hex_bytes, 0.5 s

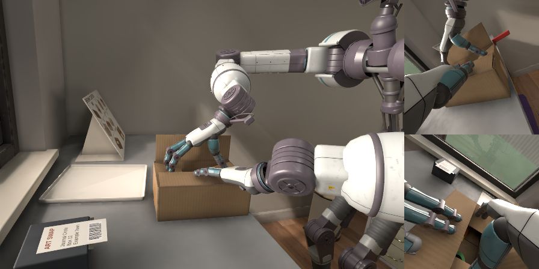R 10 302 721, -1 100 1, -97 -1 -24, 119, tips 21 -32 141, 29 145 142, 6 150 140. L 94 343 570, -16 97 20, 60 25 -76, 38, tips 73 -128 92, 37 -179 117, 6 -193 121. Base. Camera 1177, 2 25 97, 100 -7 0

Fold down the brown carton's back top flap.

7A28134A47E58898260008008008007FF80E7FF800800800800800800800800800CDA80080080080080B8007FD80A817800800800
